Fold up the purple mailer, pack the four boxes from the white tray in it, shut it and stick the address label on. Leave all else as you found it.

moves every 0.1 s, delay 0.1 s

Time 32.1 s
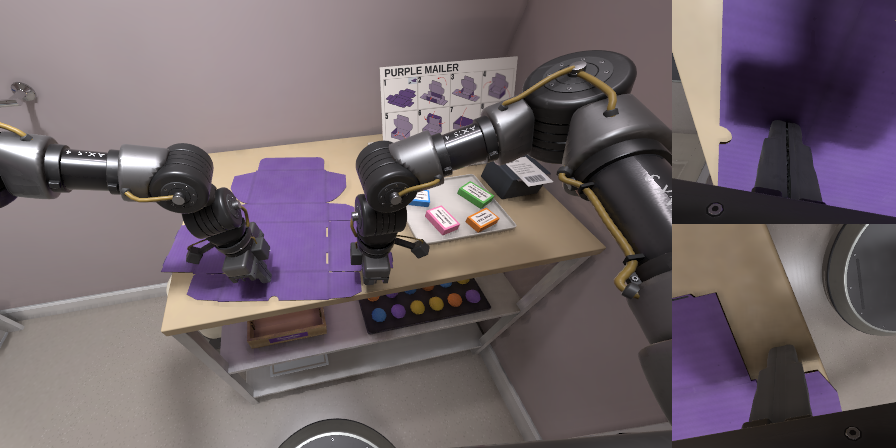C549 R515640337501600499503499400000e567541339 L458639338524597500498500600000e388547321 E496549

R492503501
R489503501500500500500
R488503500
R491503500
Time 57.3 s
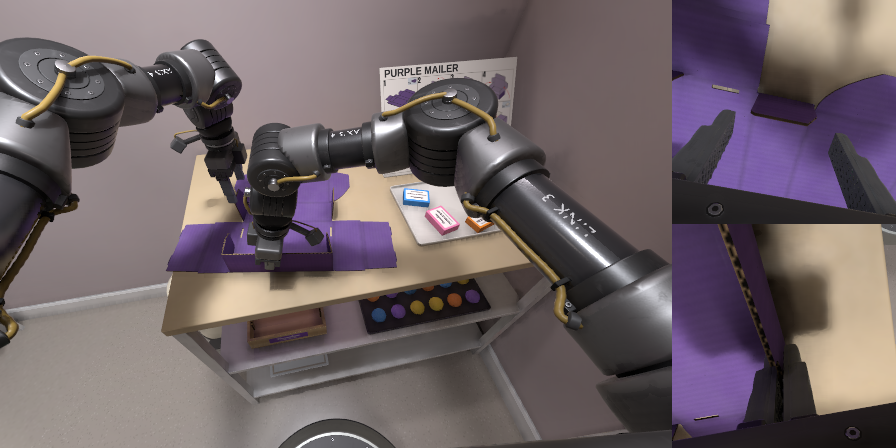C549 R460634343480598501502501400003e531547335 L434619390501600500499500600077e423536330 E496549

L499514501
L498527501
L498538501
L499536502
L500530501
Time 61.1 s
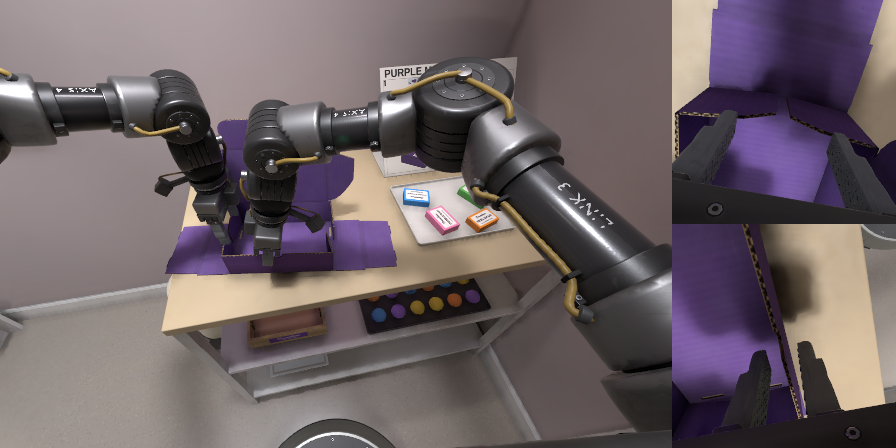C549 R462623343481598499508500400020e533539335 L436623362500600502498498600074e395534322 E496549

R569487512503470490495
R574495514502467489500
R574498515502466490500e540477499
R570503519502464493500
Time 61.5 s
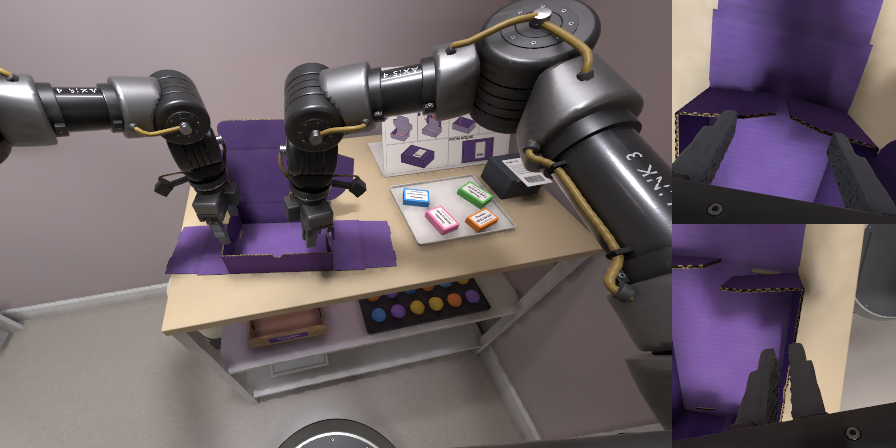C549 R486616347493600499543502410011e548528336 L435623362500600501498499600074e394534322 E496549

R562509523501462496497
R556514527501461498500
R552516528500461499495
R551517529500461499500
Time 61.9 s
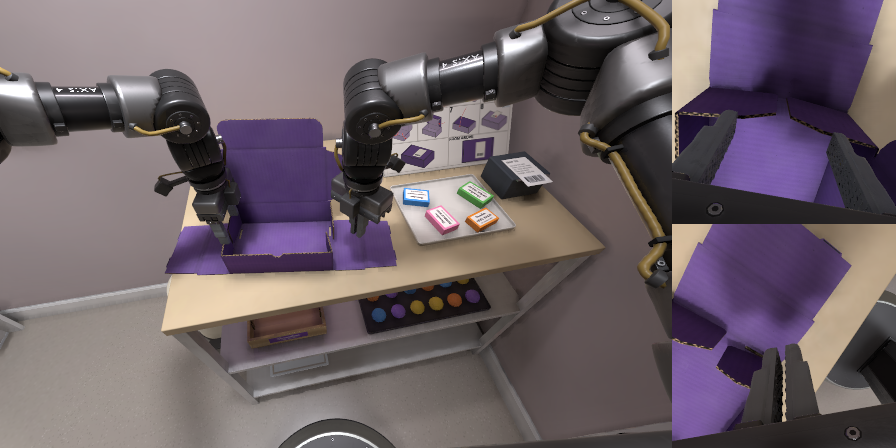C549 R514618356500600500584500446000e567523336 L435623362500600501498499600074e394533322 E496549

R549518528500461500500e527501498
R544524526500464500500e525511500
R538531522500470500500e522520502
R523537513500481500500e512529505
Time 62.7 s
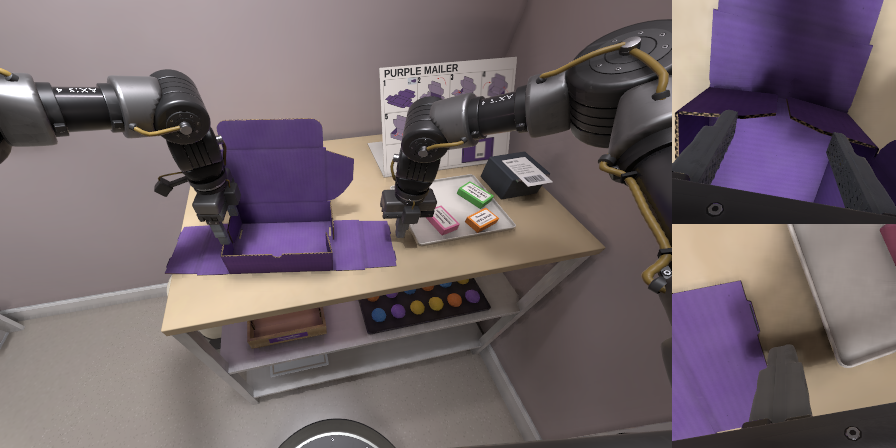C549 R536637367501600499600499504000e578535337 L435623362500600501498499600074e394534322 E496549

R498509502e500509501
R495504502
R493503501
R490503501
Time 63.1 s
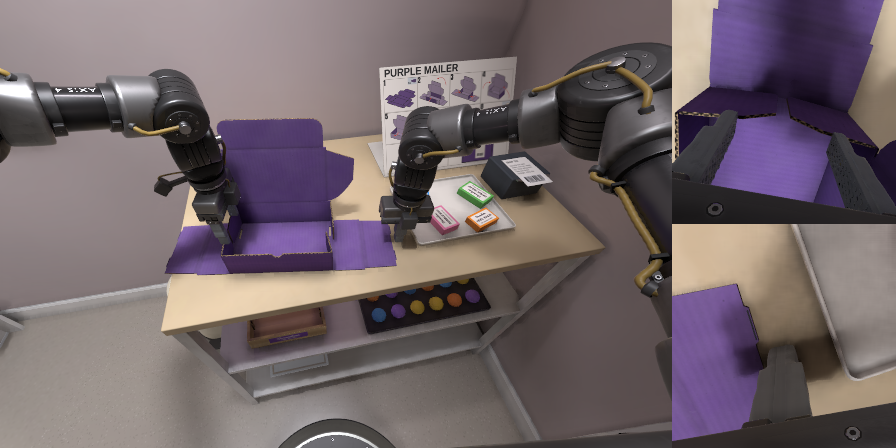C549 R536640367501600500600499504000e578539338 L435623362500600501498499600074e394533322 E496549

R489503501
hold
hold
hold
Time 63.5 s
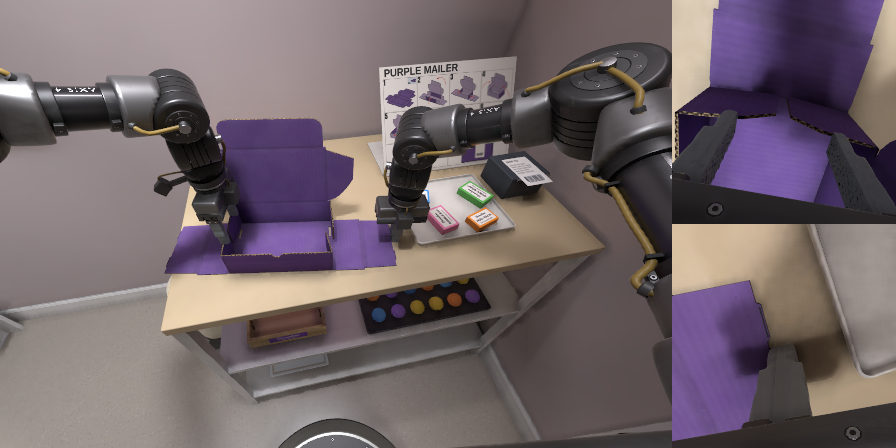C549 R534640367501600500600499504000e576539338 L435623362500600501498499600074e394533322 E496549

R496501502507499501500
R495500502515499501500
R495499502520500501500
R495498502521500502500
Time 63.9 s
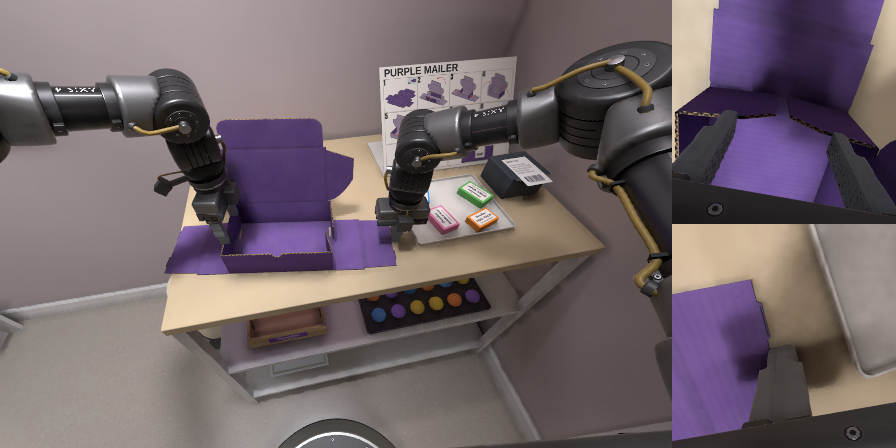C549 R534640367501600509600498504000e578538338 L435623362500600501498499600074e394533322 E496549

R495498501521500502500
R495496501519499502500
R495495501513499502500
R495494502
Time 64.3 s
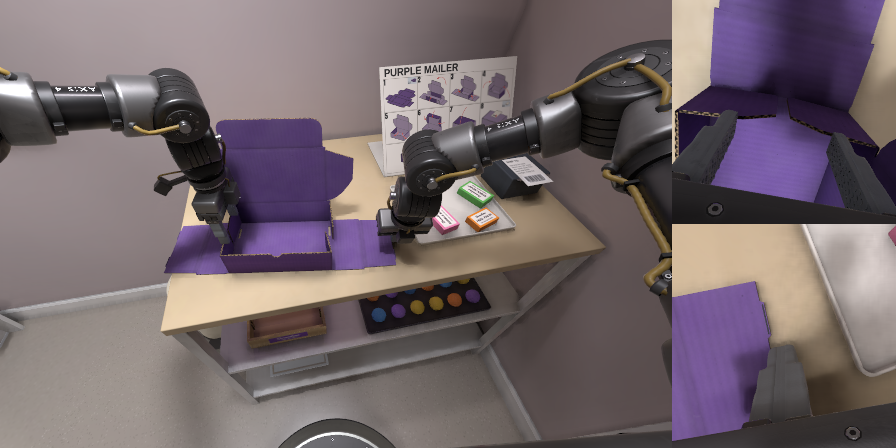C549 R533639367500594535600498504000e582538337 L435623362500600501498499600074e394533322 E496549

R495494501502500503500
R495493501502500506500
R494490501502500511500
R492486502502500516500
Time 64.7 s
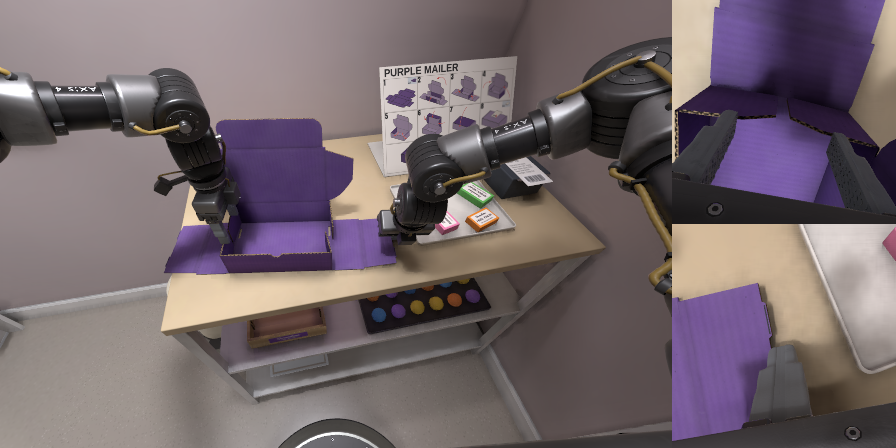C549 R533636367496591542600502504000e587537335 L435623362500600501498499600074e394533322 E496549

R489482503502500521500e546502484
R485479504502501523500
R479475504501501524500
R474474504501501522514
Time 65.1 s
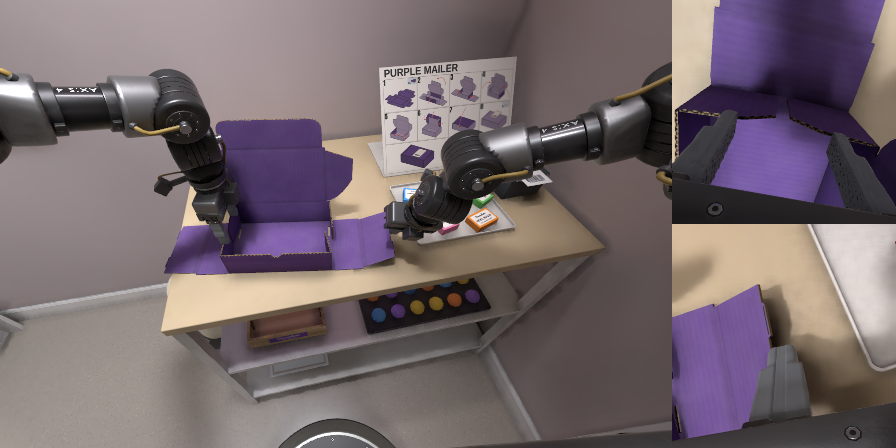C549 R530629368474586544596528503000e603539329 L435624362500600501498499600074e394534322 E496549

R469473505502500519509
R467475505502500514528
R465478504502501508500
R464482504502501504540
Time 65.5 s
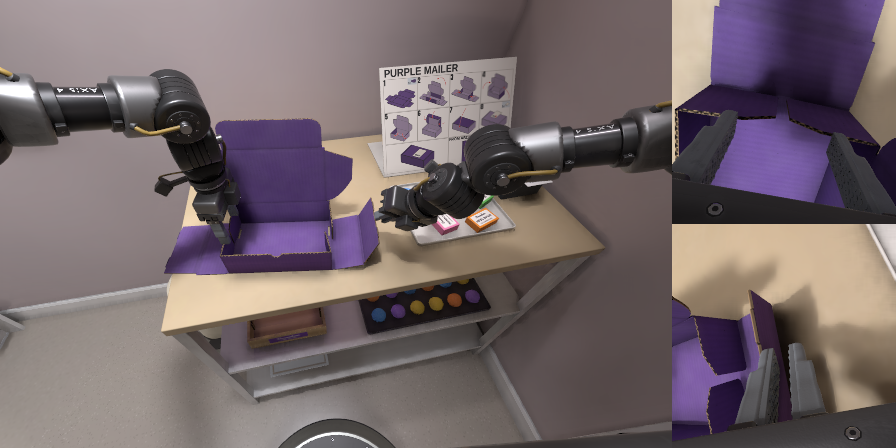C549 R521620368457578546588547504008e607540327 L435623362500600501498499600074e394534322 E496549

R461487504e467488514
R462493504500501500533
R466498504
R470502504500500500513
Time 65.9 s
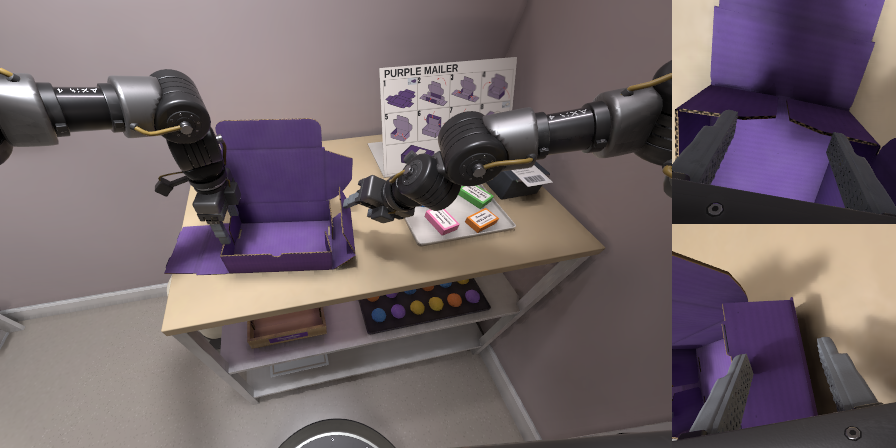C549 R507615369455575548587550504062e596537332 L435624362500600501498499600074e394534322 E496549

R474507504
R476512502500500500500
R478518501
R480522501500500499485
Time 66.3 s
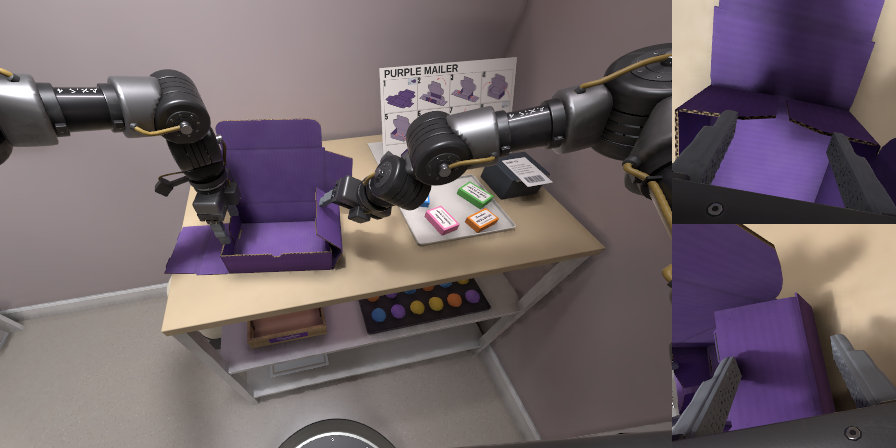C549 R496617370455575548587550504075e583539336 L435624362500600501498499600074e394534322 E496549

R485524501
R489523501500500497481e480510505
R492522501500500491500
R494521501500500484491
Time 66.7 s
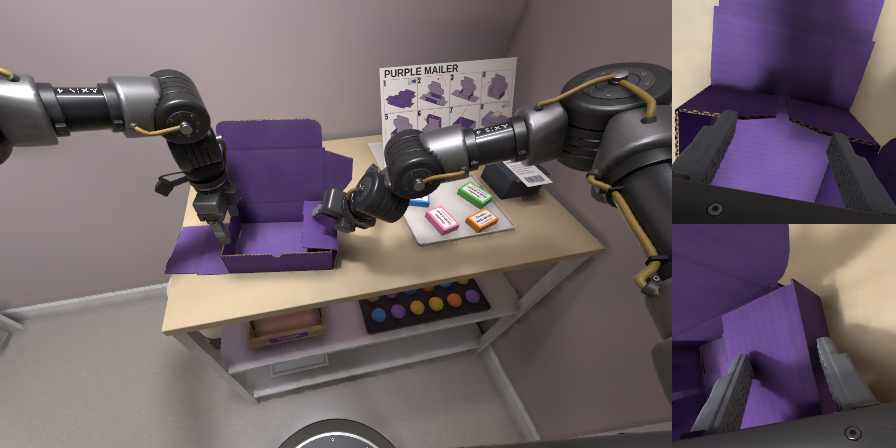C549 R490625369457576548588548504051e575543339 L435624362500600501498499600074e394534322 E496549

R497519501500500480500
R499520501500500480493
R501521501500500479500
R500520502500499478490
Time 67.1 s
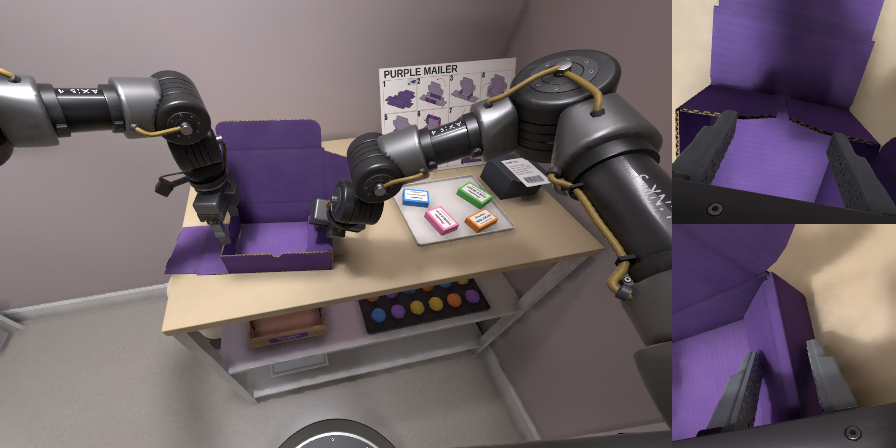C549 R490631369477584549597525504036e556540339 L435624363500600501498499600074e394534322 E496549

R503513502500500479488
R503508502500500483490
R505505502500500487490
R507503502500500490490
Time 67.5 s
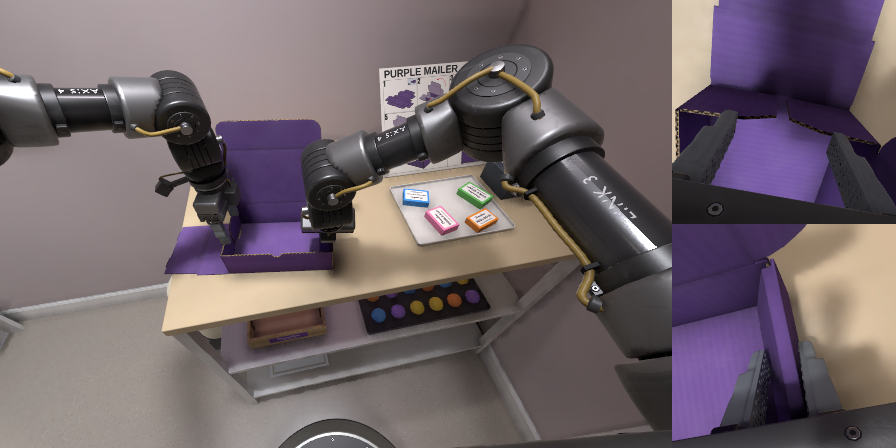C549 R491634370498586550600500504025e542539337 L436624363500600501498499600074e395534323 E496549

R509503502499500492490
R509502502
R508502502499501493490
R507502502499501493490
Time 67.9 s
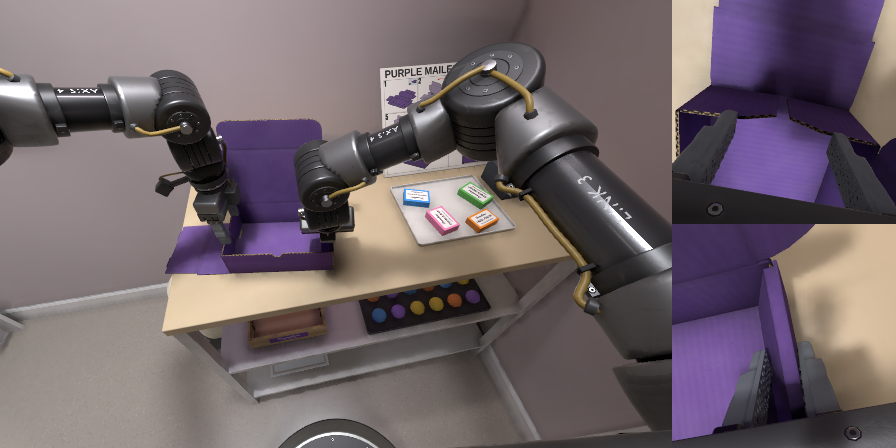C549 R492633369499586551600498505022e542539337 L436624362500600501498499600074e395534322 E496549

R506502502499501494490
R505503502499501494491
R504503502499501495492
R503503502499501495492
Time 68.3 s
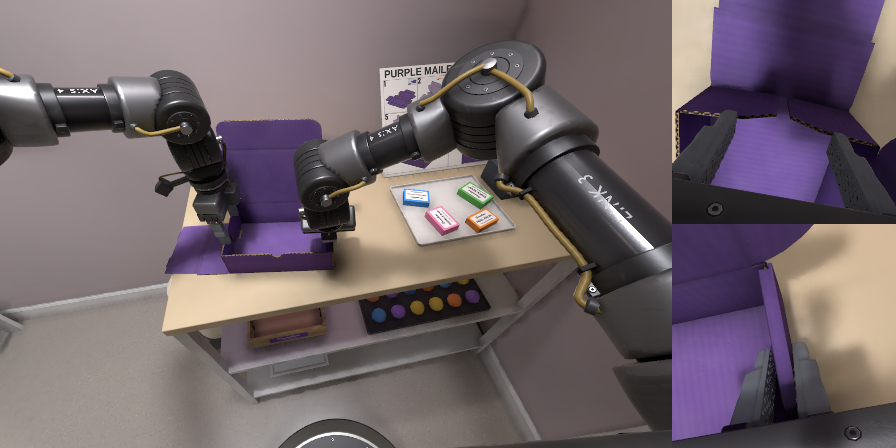C549 R493633369500586551600497505015e542538337 L435624362500600501498499600074e394534322 E496549

R502503502499501495494
R501503502499501496495
R501503502499501496495
R501503502499501496495
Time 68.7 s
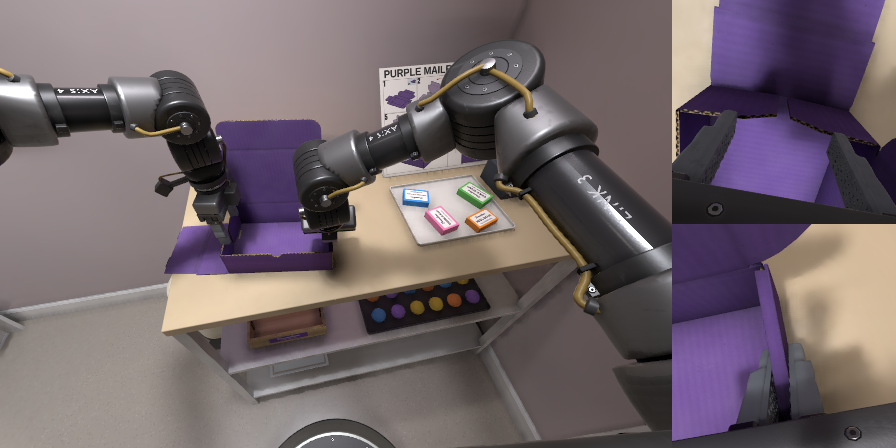C549 R493633369501586551600496505010e542538337 L435624362500600501498499600074e394534322 E496549

hold
hold
R500506504499501496509
R499509505e487501497 L498506500
R499511506e485503497 L496491500498502500500
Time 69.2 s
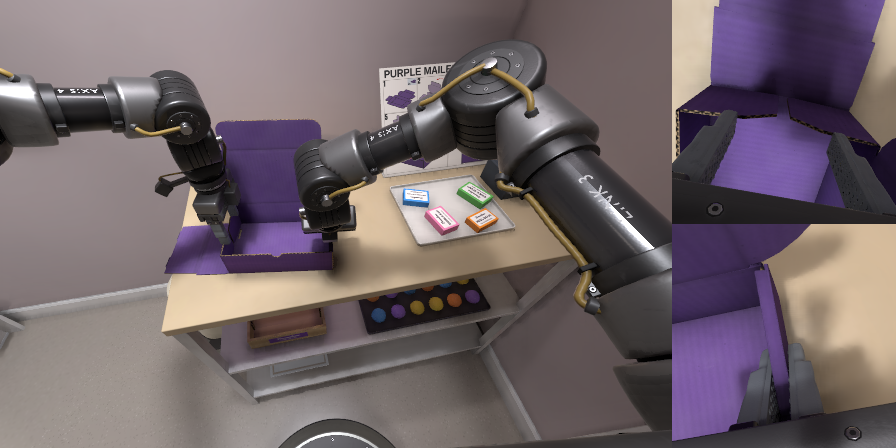C549 R493633370501586551600496505009e542538337 L435624363500600501498499600074e394534322 E496549

R499514506e486508498 L491475499498507500472e498475493
R500513504 L476472498499518499500e486470486
R502514502 L466482496500527499500e478477483
R502515502 L471495496499522500500e481491488
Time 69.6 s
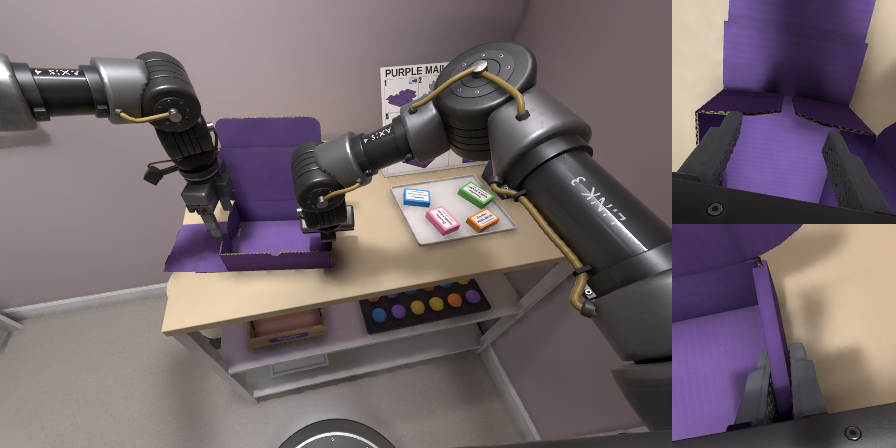C549 R493635370502586550600495505012e540539336 L432616361500600500508500600059e393527319 E496549

R501514503 L486500500500511500500
R501507502
R502501500
R506500500 L504501502
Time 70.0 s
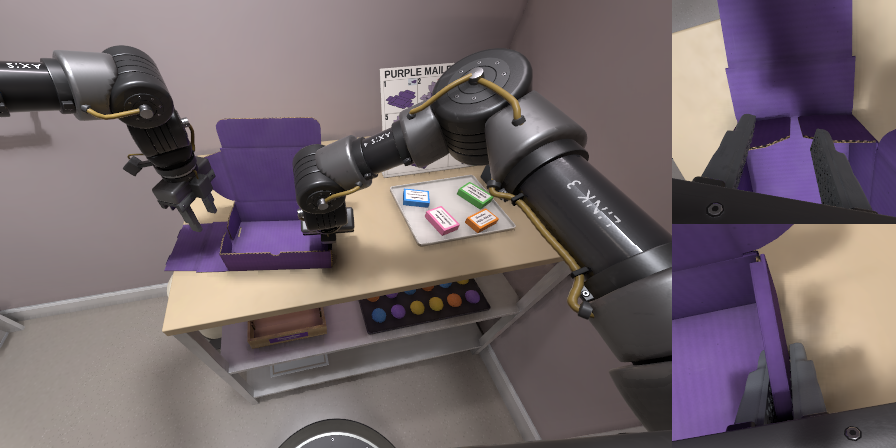C549 R493636371502587550600495505011e540540337 L425615361500600500528500596046e388525317 E496549

R511500501 L509500501
R520500502 L519499500
R529500502 L525500500500502500476
R536500503500499498500 L518502499500514500500
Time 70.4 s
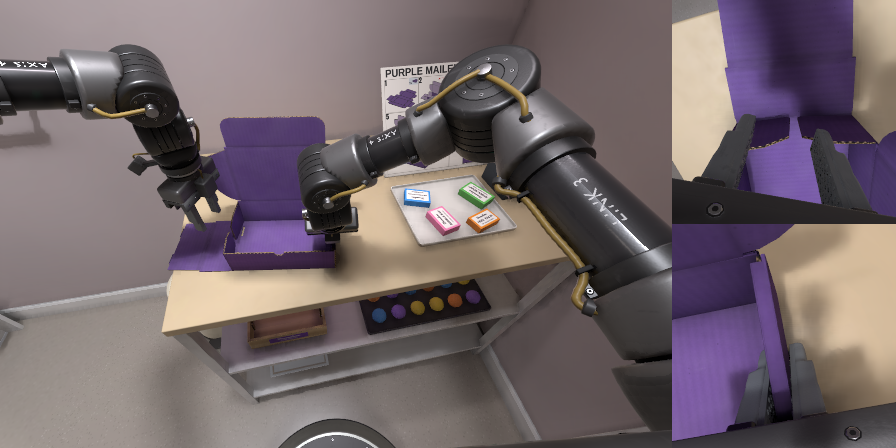C549 R497636371503587550600494504011e544539337 L428615360501600500528500596046e390525317 E496549

R541500504 L506504498500527500469
R542500504500499498500 L500507498500536500500
R541500503 L503509500500538500483e507497502
R538500503500499498500 L505512502500539499500e510499504
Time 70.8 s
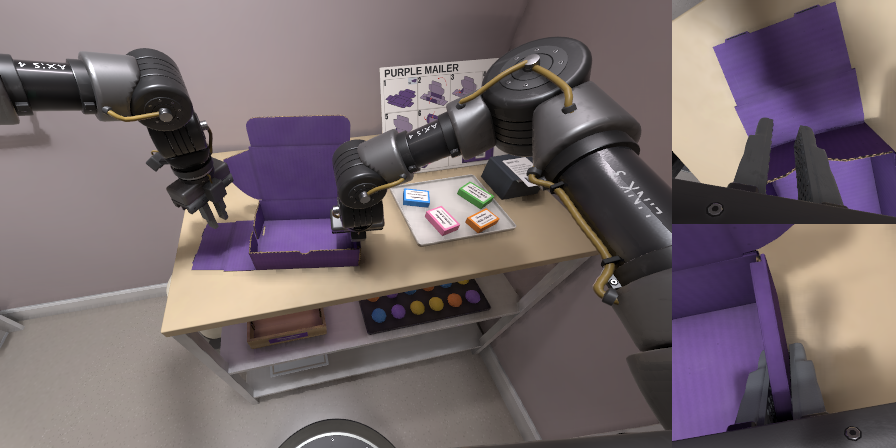C549 R512636372502587550600494506011e561538338 L432617360500600500560500580009e394524319 E496549

R535501503 L502513504500539500500
R525501503e519495498 L494515504500539500500
R516501502 L485516504500538499491e493511500
R507504501 L479522504500535499500e489517500
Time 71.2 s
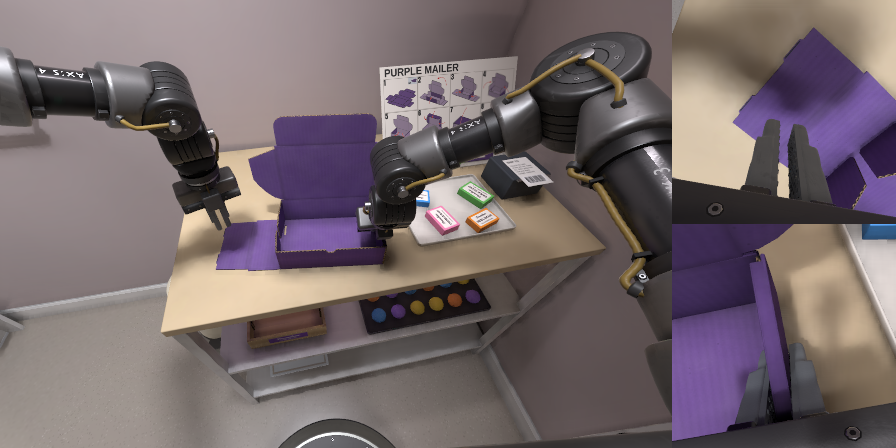C549 R524636373502587550600494507011e570536337 L432622361500600499592501540002e395525320 E496549

R503507501 L478530503500530499500e486524500
R501509503 L486535502501519500500e491529503
R501511503 L494535501501509500500
L499530502
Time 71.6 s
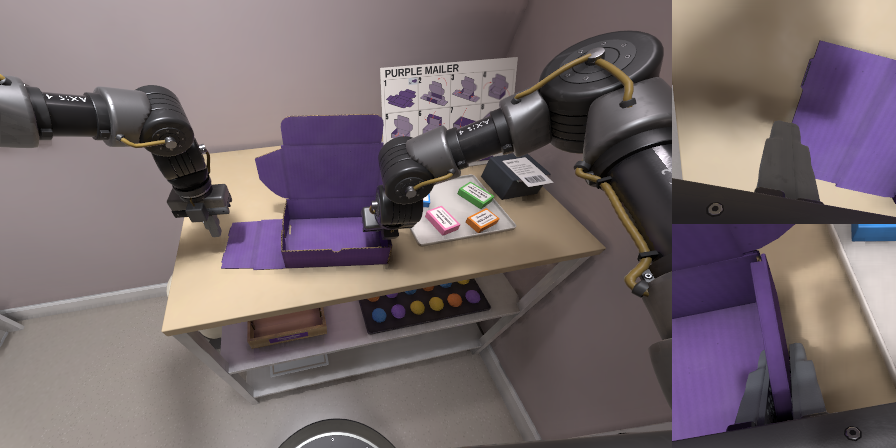C549 R525636373502587550600494507011e572537338 L426631362501600499600499508000e392533321 E496549

L500523502
L502515502
L503509502
L505504503
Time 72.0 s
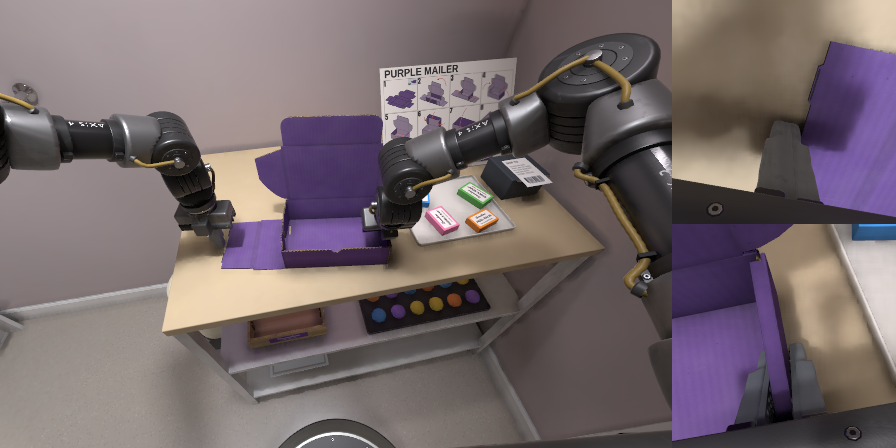C549 R525637374502587549600494507011e572537338 L425641362500600500600500506000e392540322 E496549

L507503503
L509503503
L509503502
hold
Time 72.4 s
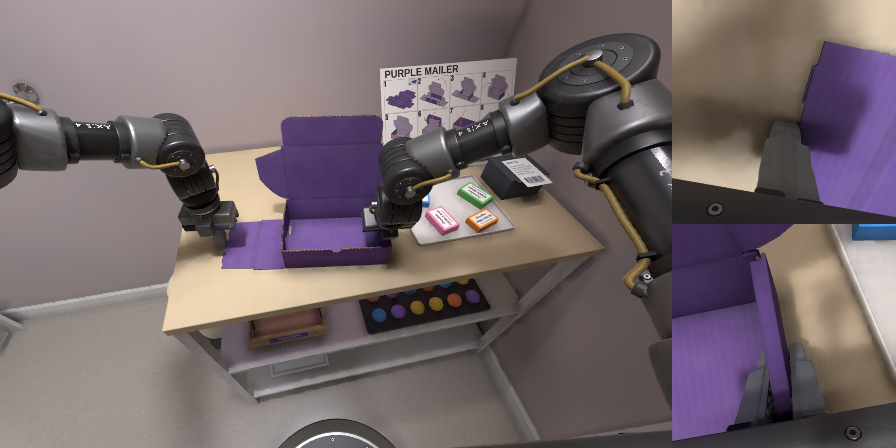C549 R525637374502587549600494507011e572537339 L427641363500600500600500506000e393540323 E496549

L508503502
hold
R501510504 L509503502
hold
